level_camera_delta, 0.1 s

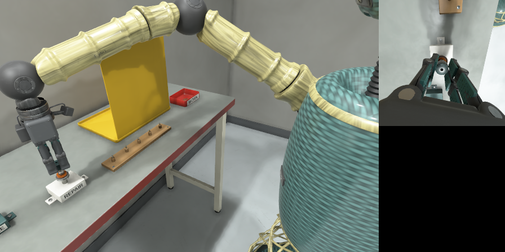R -374 398 488, 0 100 0, 60 0 -80, 26. Base. Camera 502, -2 52 85, 100 4 0

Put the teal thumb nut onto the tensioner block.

R500503500501450500509 B500500500
